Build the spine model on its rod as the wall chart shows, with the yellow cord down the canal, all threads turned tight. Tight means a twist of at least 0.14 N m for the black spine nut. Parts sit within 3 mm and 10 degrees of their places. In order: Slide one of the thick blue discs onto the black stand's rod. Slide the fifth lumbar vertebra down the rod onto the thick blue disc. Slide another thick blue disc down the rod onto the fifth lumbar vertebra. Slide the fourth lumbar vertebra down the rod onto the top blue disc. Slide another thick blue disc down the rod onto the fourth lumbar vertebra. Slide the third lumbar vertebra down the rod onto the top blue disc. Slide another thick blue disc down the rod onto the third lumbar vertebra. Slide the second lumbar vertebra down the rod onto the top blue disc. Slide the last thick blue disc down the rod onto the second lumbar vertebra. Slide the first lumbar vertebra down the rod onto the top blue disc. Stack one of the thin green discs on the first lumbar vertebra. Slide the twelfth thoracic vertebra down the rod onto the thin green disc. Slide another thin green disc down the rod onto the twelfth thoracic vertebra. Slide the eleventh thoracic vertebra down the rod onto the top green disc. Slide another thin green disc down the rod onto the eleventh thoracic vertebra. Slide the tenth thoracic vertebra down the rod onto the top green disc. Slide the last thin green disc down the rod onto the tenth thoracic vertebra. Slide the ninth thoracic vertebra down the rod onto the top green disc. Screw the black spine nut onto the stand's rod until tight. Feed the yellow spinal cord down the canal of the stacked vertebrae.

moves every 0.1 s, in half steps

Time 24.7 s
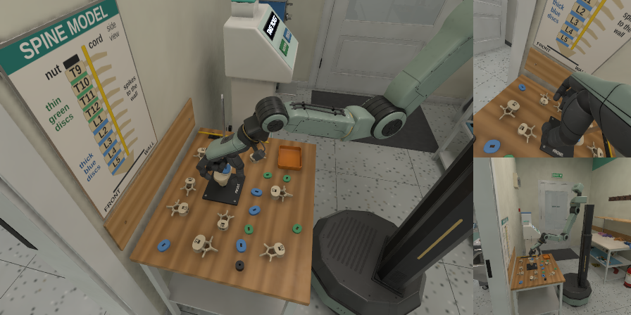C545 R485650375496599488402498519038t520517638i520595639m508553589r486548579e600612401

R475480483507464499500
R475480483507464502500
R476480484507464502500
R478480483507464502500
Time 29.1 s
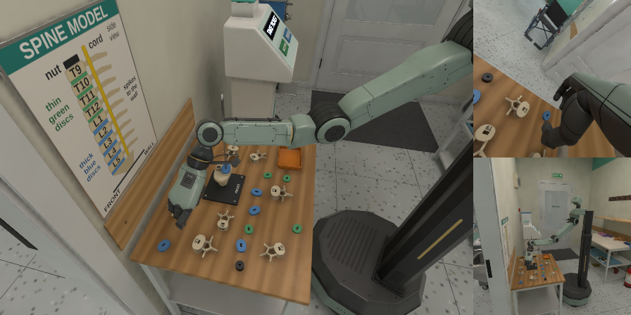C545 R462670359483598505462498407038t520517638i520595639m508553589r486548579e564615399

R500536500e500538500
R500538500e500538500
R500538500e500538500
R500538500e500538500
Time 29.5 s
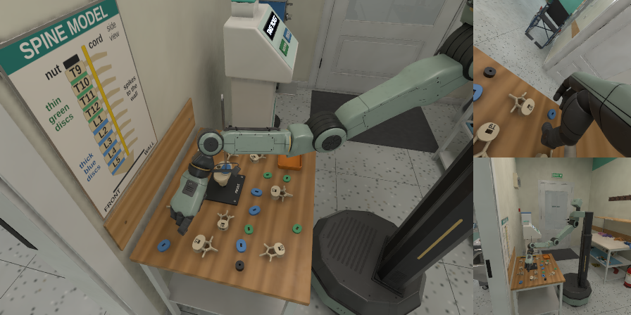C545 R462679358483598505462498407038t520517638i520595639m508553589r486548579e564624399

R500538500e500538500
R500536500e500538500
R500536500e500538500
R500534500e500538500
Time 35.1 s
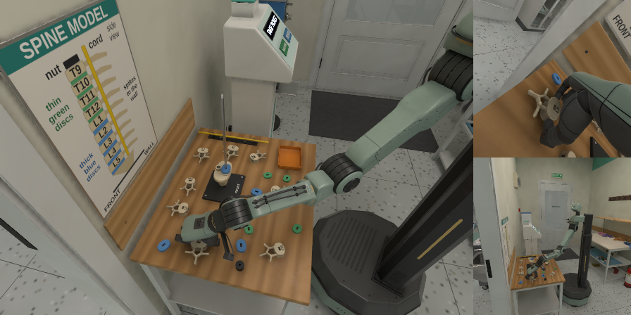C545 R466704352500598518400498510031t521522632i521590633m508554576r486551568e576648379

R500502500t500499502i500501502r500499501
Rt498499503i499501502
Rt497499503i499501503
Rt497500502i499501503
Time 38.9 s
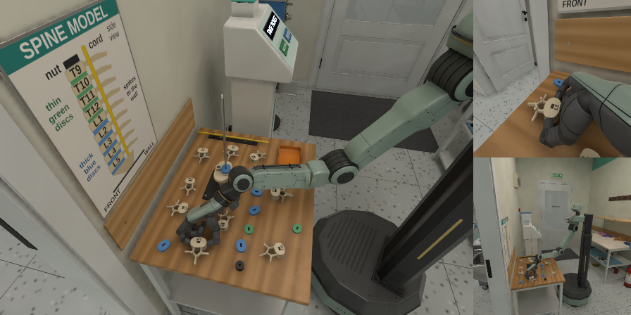C545 R466703350493581442400497508030t522523630i522591631m508553589r486548580e585664401

Rt498502503i500496502m500500498r500500498
Rt499506502i501493501m500500496r500500496
Rt500507500i501492499
Rt501507498i501492497m500500496r500500496
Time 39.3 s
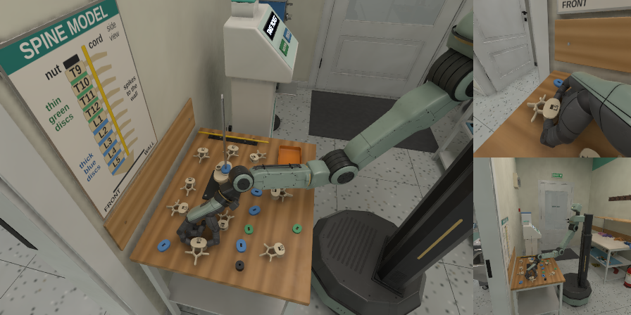C545 R466703351493581442400497508030t521522633i521590634m508553586r486549576e585664401

Rm500500496r500500497
Rr500500497
Ri501494498m500500496r500501497
R500490500m500500496r500501497
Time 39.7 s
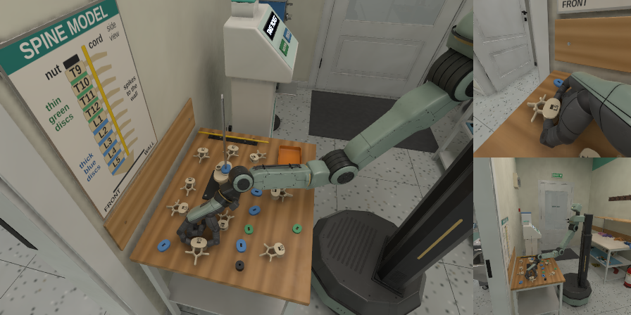C545 R466703350493581442400497508030t521522632i522589633m508553581r486549573e585664401

R500480500
R500468500m500500497r500501497
R500460500
R500458500m500501498r500501498
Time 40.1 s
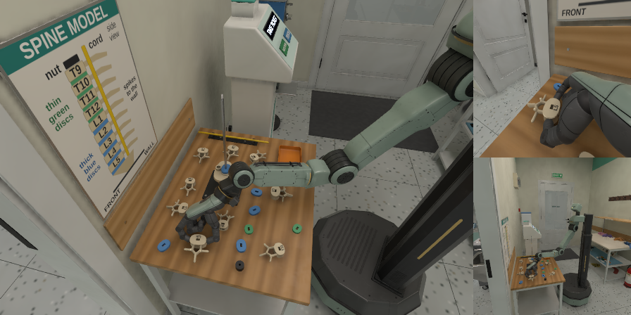C545 R466697350493581442400497508030t521522632i522590633m508553577r486550569e585664401

R500464500r500501498
R500480500
hold
R500498500
hold
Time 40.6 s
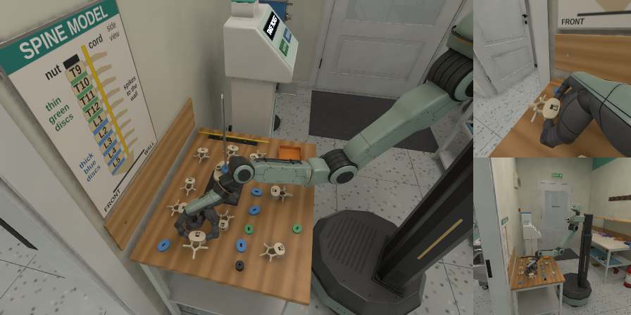C545 R466692350493581442400497508030t521522632i522590633m508554576r486551567e584663400

hold
hold
B497500500
B487500500
B474500500
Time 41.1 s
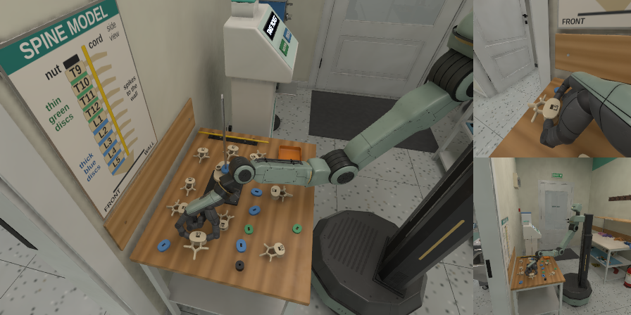C545 R468693349493581442400498508030t521522632i522590633m508554576r486551567e586663399

B462500500
B454500501
B450500501
B452500500
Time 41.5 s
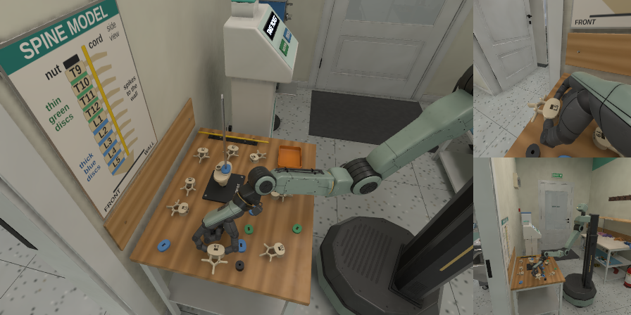C545 R484692337493581442400497508030t521522632i522590633m508554576r486551567e602663387

B457500500
B465500500
B477500500
hold
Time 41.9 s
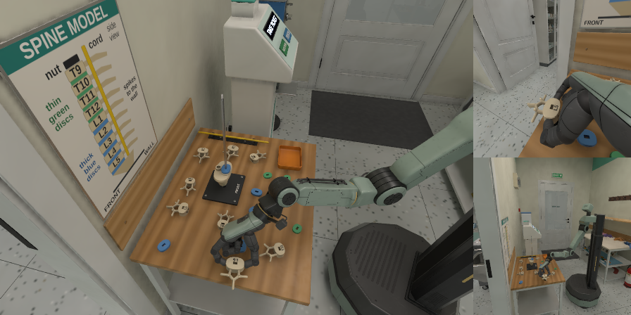C545 R497692328493581442400497508030t521522632i522590633m508554576r486551567e614663378

hold
hold
hold
hold
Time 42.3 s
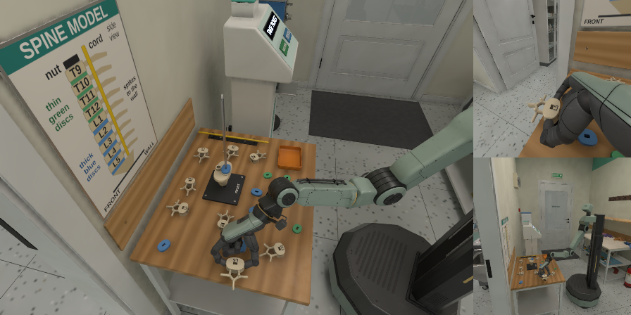C545 R496692328493581442400497508030t521522632i522590633m508554576r486551567e614663378

hold
hold
R495476515500510500500
R494448531500520500500
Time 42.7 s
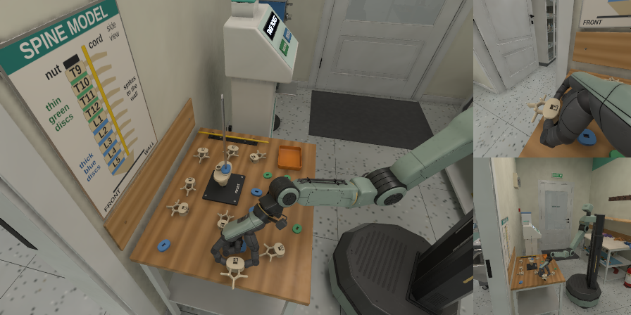C545 R496690329491581442401497511030t521522632i522590633m508554576r486551567e615663378

R492426544500526500500t502508498i501494499r500501500
R489414552500532500500
R485406556501536499500
R486406555501536499500
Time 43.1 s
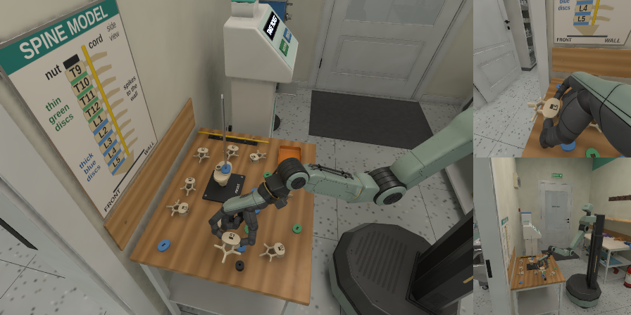C545 R493672341478581445406497534030t522523632i522590633m508554576r486552567e613662379

R489406555500536500500
R492406555500536500500
R492404555501538499500
R492406555501538499500
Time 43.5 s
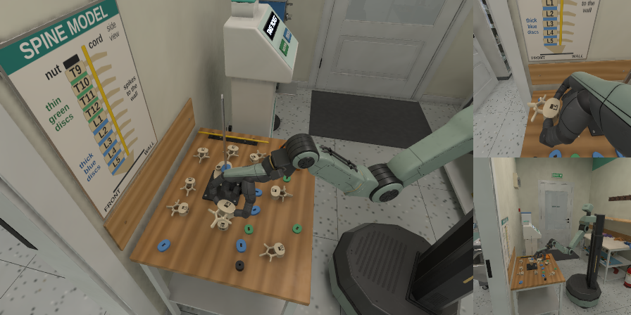C545 R490651353463581453419498559030t522523632i522590633m508554576r486552567e608657377

R492406555500538500500
R495406555500538500500
R496406554503538500500
R496408554503538500500
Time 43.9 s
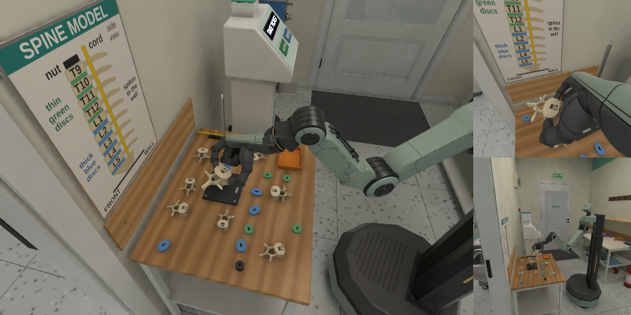C545 R488630366451580466440497580030t522523632i522590633m508554576r486552567e599646375

R496410554500538500500
R496412556500540500500
R497416561501540501500
R499420559501538501500
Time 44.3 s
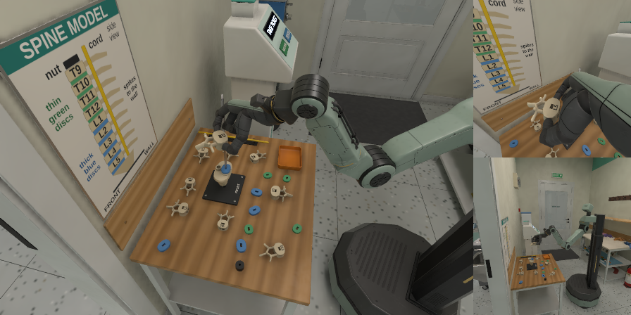C545 R487611379443580481466498594030t522523632i522590633m508554576r486552567e591633373

R499426562500538500500
R499432565500540500500
R499442568500540500500
R501454571500538500500
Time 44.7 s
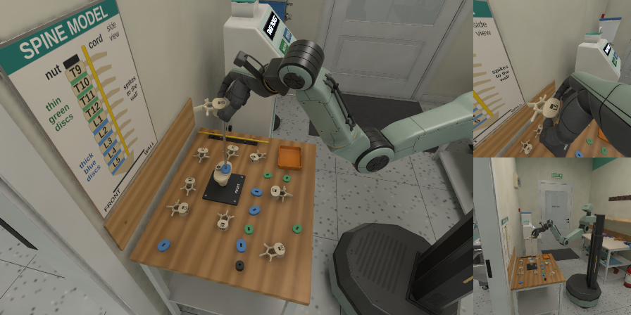C545 R487596394439579498495498600030t522523632i522590633m508554576r486552567e584617374

R503472572500536500500
R504490568500534500500t500507498
R505502554500526497500
R504510535500518497500
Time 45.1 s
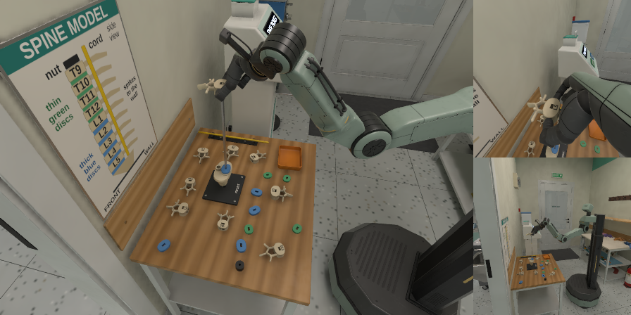C545 R488593410442580513520499598030t522523632i522590633m508554576r486552567e581609379

R502506517
R501502504500502500500
hold
hold
R499506501501498501500
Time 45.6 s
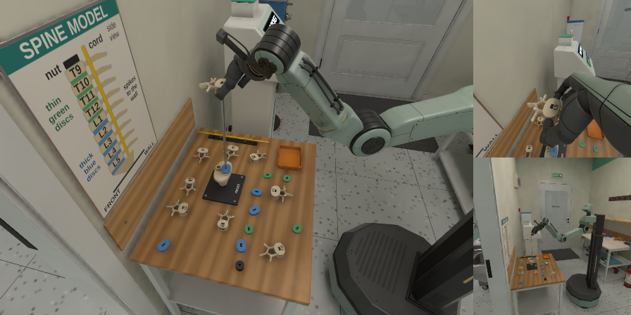C545 R488594412442580515524499597030t522523632i522590633m508554576r486552567e581609379

R497512500503496503500
R497514500
R500512500
R500508500
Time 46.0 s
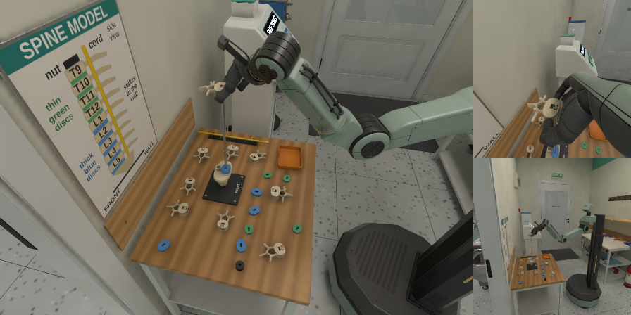C545 R487597412441579515522498598030t522523632i522590633m508554576r486552567e582612380

R500502500
hold
hold
R500510500
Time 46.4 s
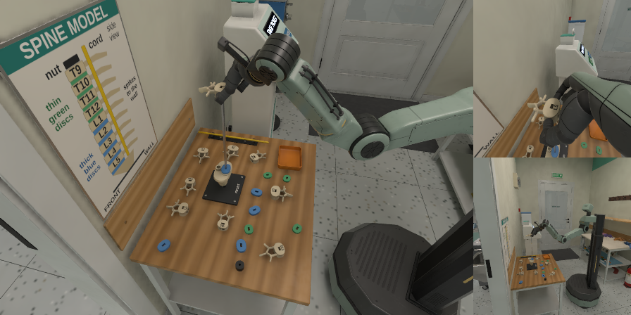C545 R487597412441579515522498598030t522523632i522590633m508554576r486552567e582612380

R501522499
R500526500
R500530500
R500546500
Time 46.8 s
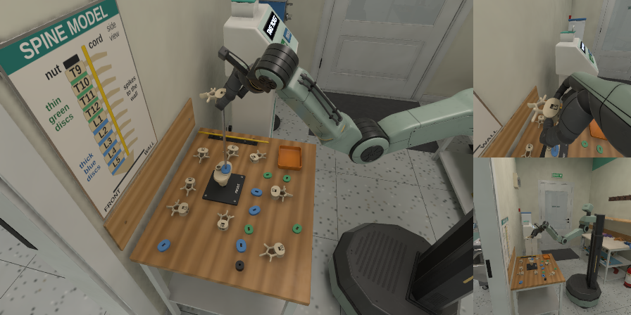C545 R488603412441579515522498598030t522523632i522590633m508554576r486552567e583617380

R500564500
R500576500
R500582500
R500584500
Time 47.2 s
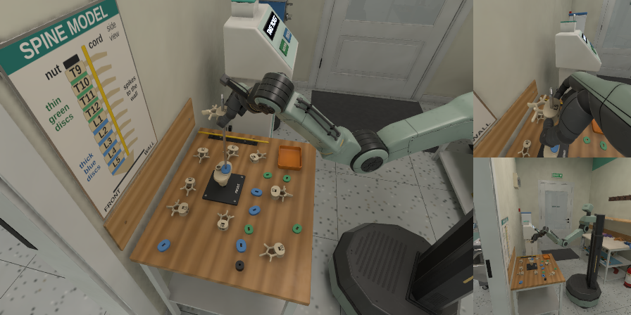C545 R488619412441579515522498598030t522523631i522590633m508554576r486552567e587628380

R500584500
R500584500
R500584500
R500584500
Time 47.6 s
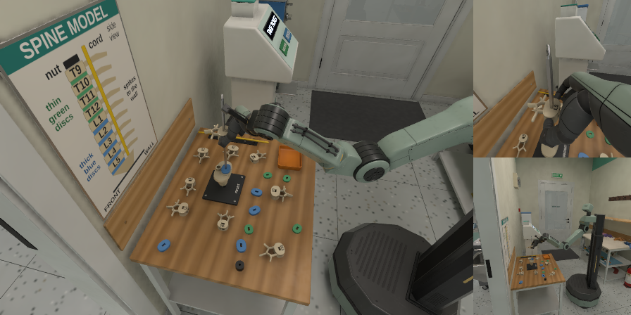C545 R488638412441579515522498598030t522523631i522590633m508554576r486552567e593638381

R500584500
R500584500
R500584500
R500582500
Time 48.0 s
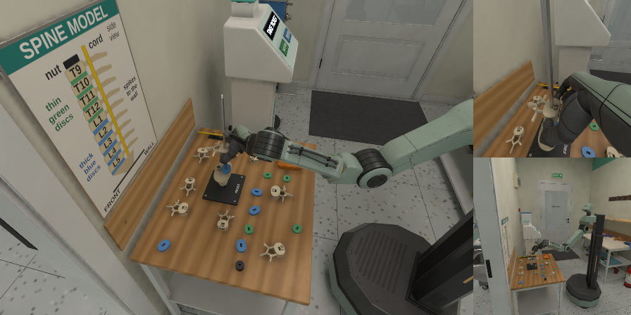C545 R487657412441579515522498598030t522523631i522590633m508554576r486552567e598646381

R500578500
R500566500499500501500
R500550500t500505500i501495499
R500526500t500502500i500498500
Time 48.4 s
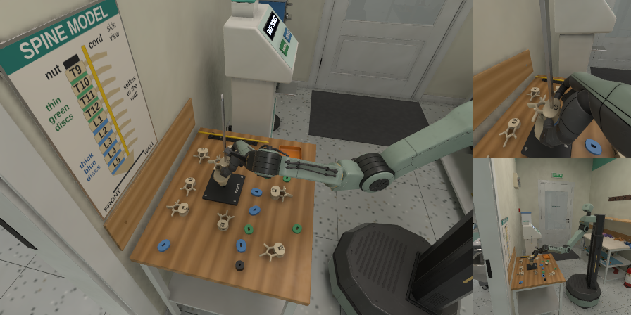C545 R487672412441579515522499598030t521523632i522590633m508554576r486552567e601650382

R500510500t500500501i500500501
Rt500499502i500501502
Rt499499503i500501503
R500502500t498500502
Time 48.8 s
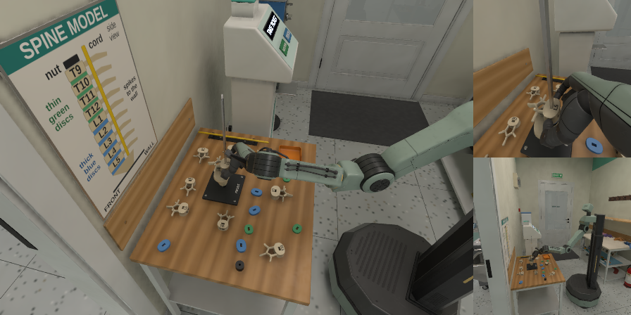C545 R487673412441579515522499598033t521521634i521592635m508554576r486552567e601651382

Rt498500501
hold
Rt501500500i499499500
R503498500
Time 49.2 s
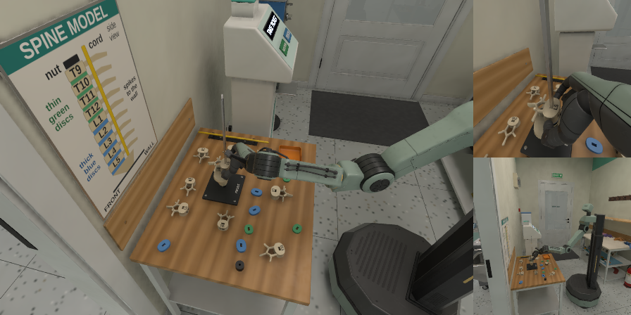C545 R488673412441579514522499598033t519521635i521592636m508554576r486552567e601651382

R521490496
R541482488500498500500t501500496i499501500m500499513r500496513
R554480467500492500500t502503494i500502500
R556484443500484497500
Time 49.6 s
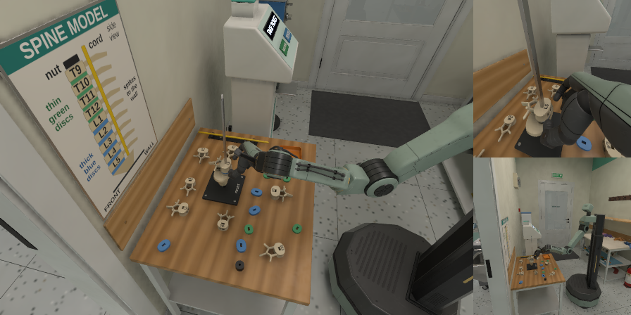C545 R496670408440579513519499598032t521522631i521593636m508552586r486548577e607657381

R537500423500474494500t501504497
R513516410500466494500m500500501
R499524407500464494500
R496526407500462494500
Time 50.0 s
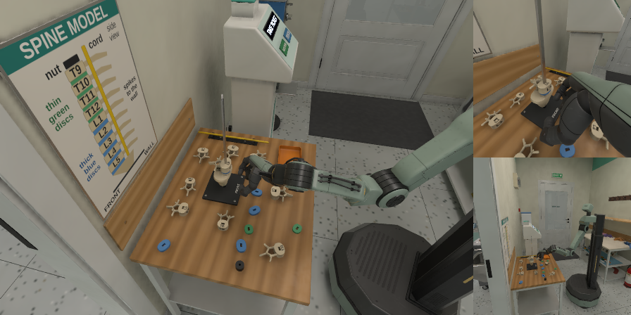C545 R500673389442582499496498600029t522525629i521594636m508552589r486548580e615663376

R493524407502462496500t500501500
R492526411500464497500t499499502i500497500r500500499
R491528409499462496500t500497500i501498498r500501500
R491528409502462496500t500501500i501495494
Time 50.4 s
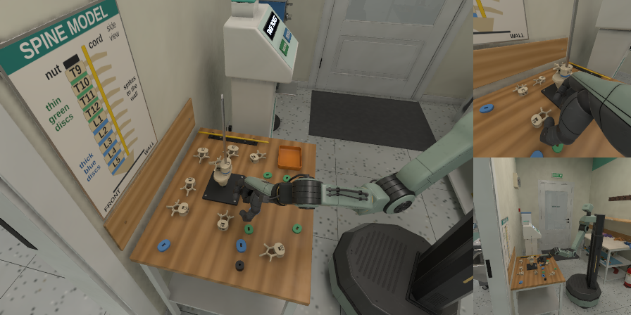C545 R499679367448584484467498594028t522525630i521592636m508552589r486548579e619665372

R491526409502462496500
R492526408500462497500i501497496
R491526409500462497500t500497501i500501500r500499500
R491528409500462497500t500501499i500497499m500500499r500500498
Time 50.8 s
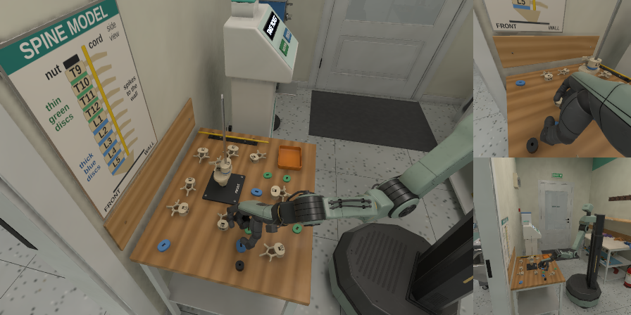C545 R497685346457586472442498581025t522526629i522588630m508552589r486549580e620665368

R492526408501462499500t500501500i500498500m500500501r500499500
R493526409501464499500t500502499i500498499m500500499
R493524412501466499500t501504499i501496499m500500497r500500498
R493522421501466499500t501500500i500499500m500500501r500501500
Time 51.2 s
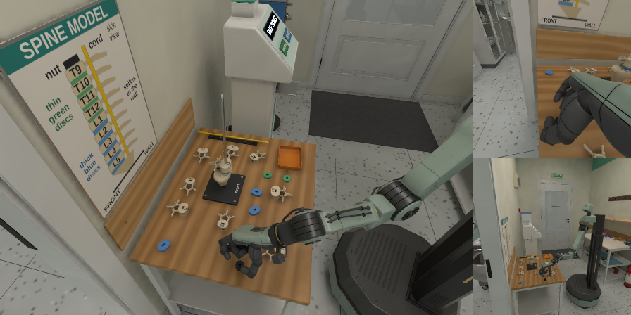C545 R496691326468587463422498562023t522527628i522586630m508553588r486548579e618662364

R496518438500474500500t500499500i500500501m500500501
R498512458500482500500r500500502
R498504480i500501500
R499500496
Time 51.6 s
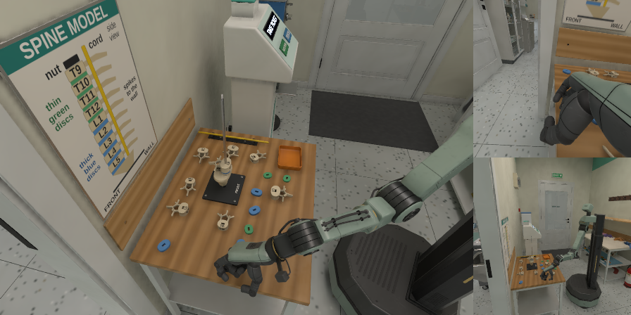C545 R495694315474588460413497550023t522527628i522586631m508552589r486549580e616660362

hold
hold
hold
B506500500
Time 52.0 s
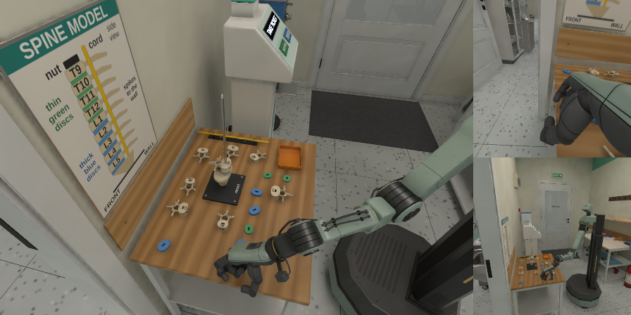C545 R495694315474588460413497550024t522526628i522586630m508552589r486549580e616660362

B515500500
B526500500
B536500500
B544500500
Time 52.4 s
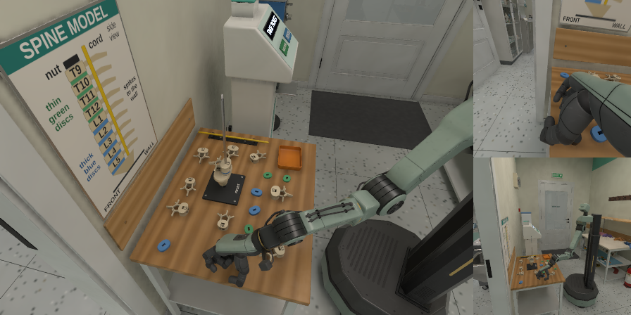C545 R485694323474588460413497550024t522526628i522586630m508552589r486549580e607660368

B550500500
B554500500
B556500500
B556500500
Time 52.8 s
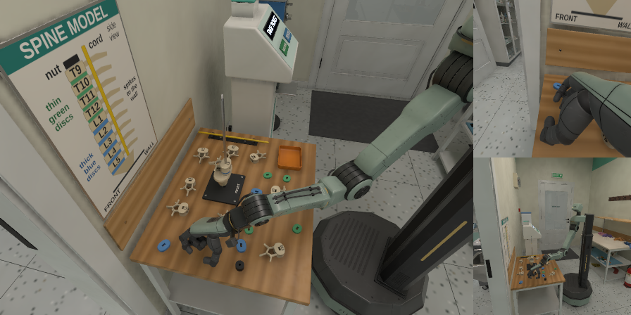C545 R465694337474588459413497550024t522526628i522586630m508552589r486549580e588660382

B553500500
B549500500
B542500500
B533500500
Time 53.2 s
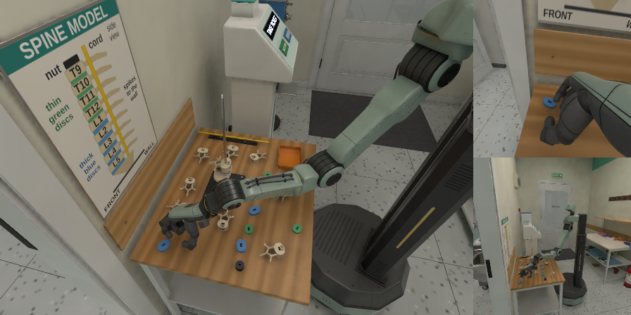C545 R448695350474588459413498550024t522526628i522586630m508552589r486549580e571660395

B524500500
B513500500
hold
hold
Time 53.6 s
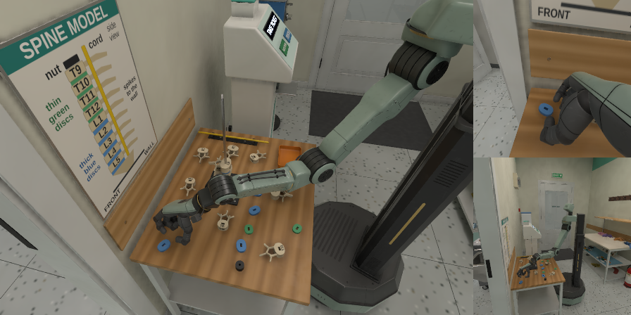C545 R444695352474588459413498550024t522526628i522586630m508552589r486549580e565660399

R485508495500504500500 B500500500
R466522494500506500500
R462534492500506500500
R470540492501506501500
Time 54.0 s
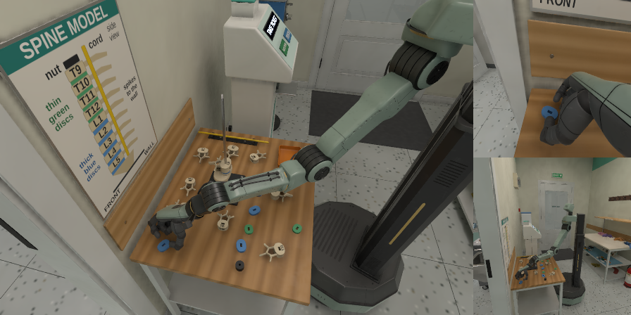C545 R438700351473588460415498553024t522526628i522586630m508552589r486549580e560655397

R485536495501504501500
R496530498t500501500i500498500
R500520500t500505500i500495500
R500508500t500508500i501492500
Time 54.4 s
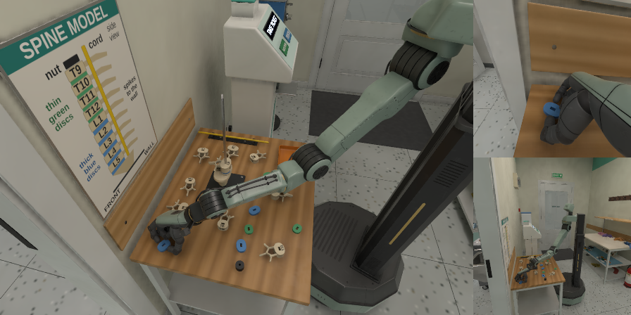C545 R437706351472588461416498554020t522529628i523583630m508552589r486549580e558652395

R500502500t500510500i500495500
Rt500506500i500498500
Rt500498499i500498499m500500499r500500499
Rt501498499i501496498m500500496r500500496
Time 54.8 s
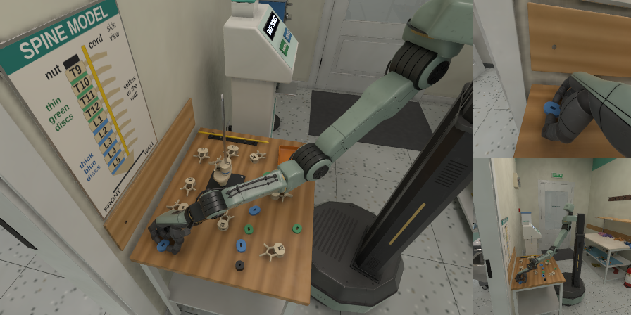C545 R436706351472588461416497554016t522531629i523581631m508552589r486549580e558652395

hold
Rt500502499i500496499m500500496r500500496
Rt499503499m500500496r500500497
Rt499502500i500498500m500500496r500500497
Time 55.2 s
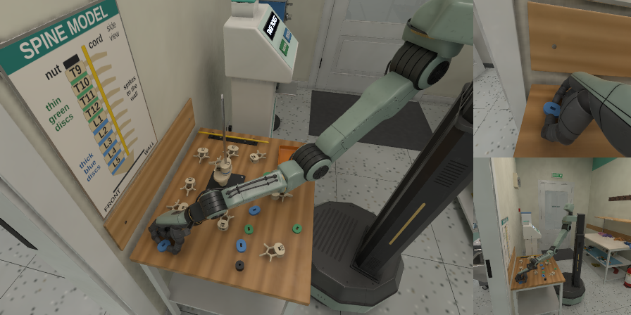C545 R437706351472588461416497554016t522531628i523580630m508553583r486549575e558652395

R500498500m500500497r500501497
R500490500
R500480500t500500499
R500468500
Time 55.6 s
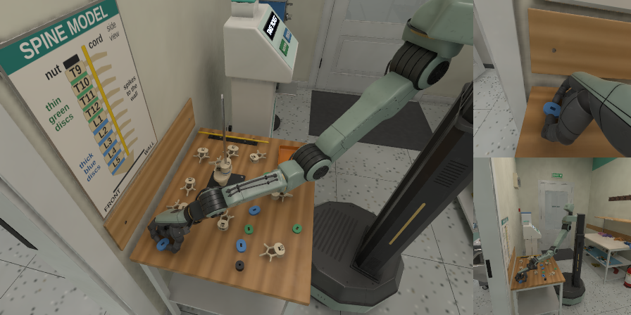C545 R436703351472588461416497554016t522531629i523580631m508553581r486550572e558652395

R501460501
R500460500
R500466500
R500480500
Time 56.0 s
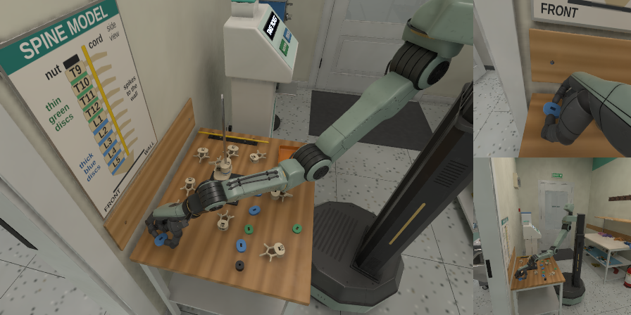C545 R437695351472588461416497554016t522531628i523580631m508553581r486550572e558652395

hold
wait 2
R500494500
R500486500e500486500
R500476500e500474500
